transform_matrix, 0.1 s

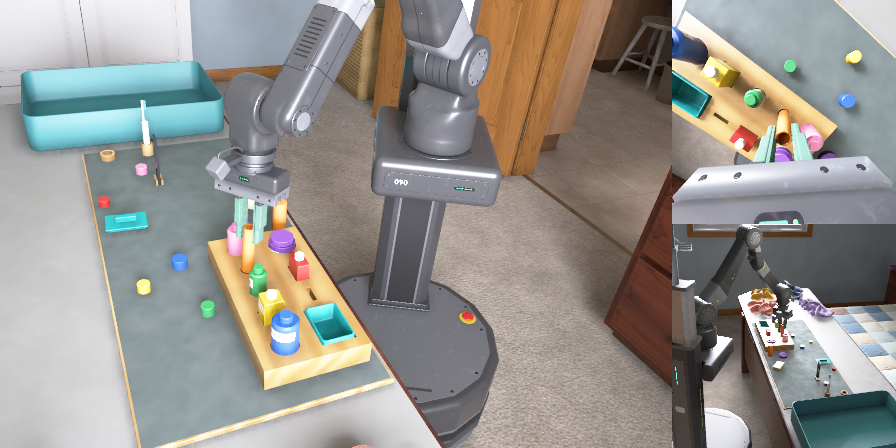R 435 -329 830, 9 -3 -100, -34 -94 -1, 20. Base. Camera 1246 -162 1400, -83 -3 -55, -8 99 8
matrix: 0.935 -0.342 0.088 0.435 -0.341 -0.940 -0.025 -0.329 0.092 -0.006 -0.996 0.830; gripper: 0.020
base: 0.000 0.000 0.000

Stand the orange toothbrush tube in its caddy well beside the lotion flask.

matrix: 0.939 -0.343 0.009 0.442 -0.343 -0.939 0.001 -0.331 0.008 -0.004 -1.000 0.826; gripper: 0.016
